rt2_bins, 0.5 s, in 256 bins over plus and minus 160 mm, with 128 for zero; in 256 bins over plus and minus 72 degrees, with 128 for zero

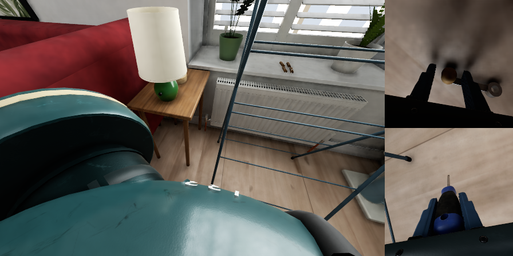R 342 -307 207, 30 -36 -88, -92 -36 -16, 32. L 72 388 23, 29 -12 -95, 35 94 -1, 42. Base. Head 42 48. Camera 88 53 942, 50 45 -74, 67 -74 0

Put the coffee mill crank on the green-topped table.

0 128 128 128 128 128 128 255 128 128 125 128 128 128 159 128 128 128 128 128
